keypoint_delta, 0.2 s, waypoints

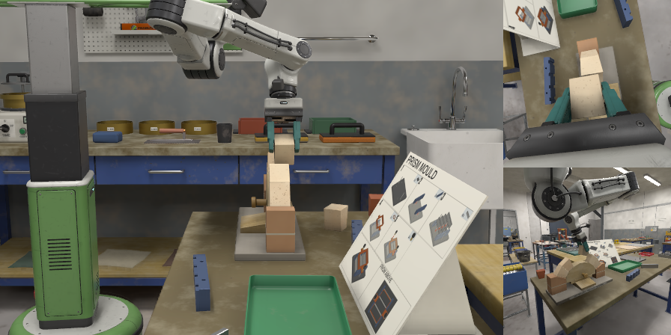R 80 226 1498, 0 90 -44, -100 1 1, 52. Base. Camera 1287, 0 18 98, 100 0 0

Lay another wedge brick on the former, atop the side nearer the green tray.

R485512502490501500510500500 B500500500
